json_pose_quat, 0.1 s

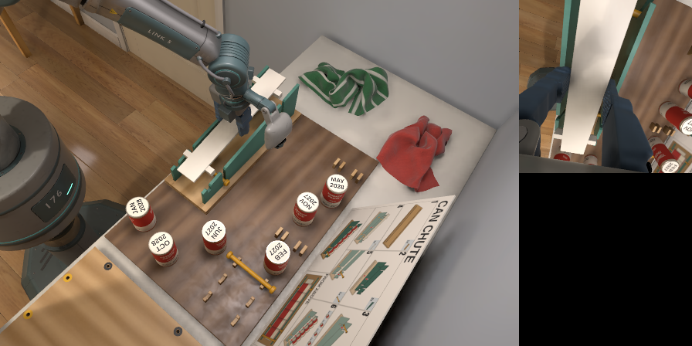R 593 258 135, 6 16 -99, 95 -32 0, 53. Base. Camera 786 -282 885, -13 50 -86, 94 33 5
{"arm": {"position": [0.593, 0.258, 0.135], "rotation": [0.050, -0.810, -0.579, -0.070], "gripper": 0.053}, "base": [0.000, 0.000, 0.000]}

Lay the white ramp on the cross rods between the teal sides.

{"arm": {"position": [0.594, 0.263, 0.119], "rotation": [0.051, -0.811, -0.579, -0.068], "gripper": 0.043}}
